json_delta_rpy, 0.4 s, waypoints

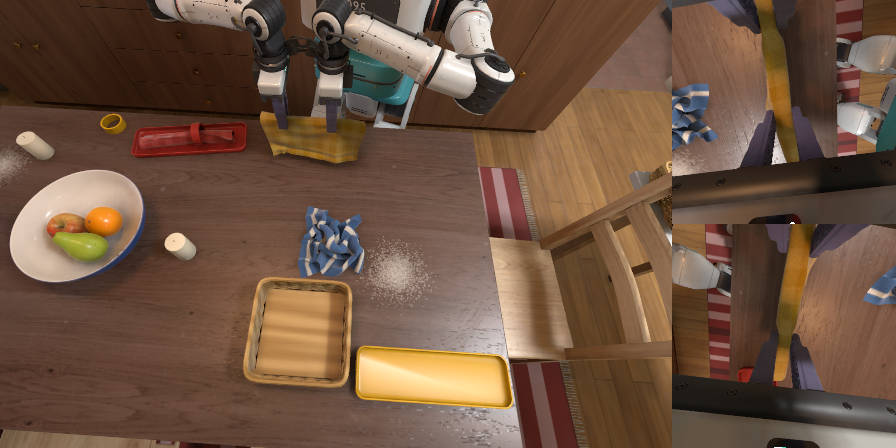R 392 -101 142, 0 0 -100, 96 29 0, 19. L 356 18 143, 0 0 -100, -96 -29 0, 25. Base. Camera 897 215 754, -41 -13 -90, -34 94 2

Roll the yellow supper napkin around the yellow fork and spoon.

{"right": {"position": {"x": 0.9, "y": 0.4, "z": -1.0}, "rotation": {"roll": 0.0, "pitch": -0.1, "yaw": 0.0}, "grip": 0.13}, "left": {"position": {"x": 0.9, "y": 0.4, "z": -1.0}, "rotation": {"roll": 0.0, "pitch": 0.1, "yaw": -0.2}, "grip": 0.17}, "base": {"forward": 0.3, "left": 0.0, "turn_left": 0.0}}
